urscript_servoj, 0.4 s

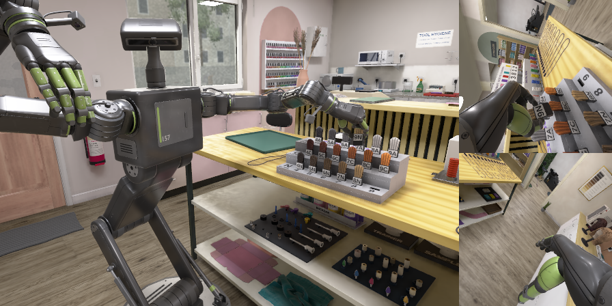R joints 55 107 -7 114 109 -94 21, 289 -423 351, 0 0 -100, 100 0 0, 96, tips 15 -12 123, 21 106 124, 4 106 125, -13 107 122, -28 104 102. L joints 85 55 -74 100 35 -83 26, 597 374 194, 19 58 -79, -98 9 -16, 15, tips 15 -27 124, 15 -68 125, 7 -45 62, -10 -43 56, -22 -41 51. Torso joints 390. Base. Camera 812 -661 421, -57 77 -28, 81 59 -2
servoj([0.9608, 1.8621, -0.1155, 1.9830, 1.9101, -1.6476, 0.3626]) # right
rq_move(0) # right
set_thumb([0.015, -0.012, 0.123]) # right
set_index([0.021, 0.106, 0.124]) # right
set_middle([0.004, 0.106, 0.125]) # right
set_ring([-0.013, 0.107, 0.122]) # right
set_little([-0.028, 0.104, 0.102]) # right
servoj([1.4874, 0.9613, -1.2889, 1.7388, 0.6066, -1.4446, 0.4611]) # left
rq_move(216) # left
set_thumb([0.015, -0.027, 0.124]) # left
set_index([0.015, -0.068, 0.125]) # left
set_middle([0.007, -0.045, 0.062]) # left
set_ring([-0.010, -0.043, 0.056]) # left
set_little([-0.022, -0.041, 0.051]) # left
set_torso([0.390])
set_base([0.000, 0.000, 0.0000])

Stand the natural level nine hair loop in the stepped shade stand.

servoj([0.9601, 1.8622, -0.1144, 1.9821, 1.9109, -1.6481, 0.3625]) # right
servoj([1.4469, 0.6514, -1.4178, 1.4371, 0.4056, -1.4108, 0.3801]) # left
rq_move(254) # left
set_thumb([0.016, -0.038, 0.121]) # left
set_index([0.016, -0.056, 0.122]) # left
set_ring([-0.010, -0.043, 0.055]) # left
set_little([-0.021, -0.041, 0.052]) # left
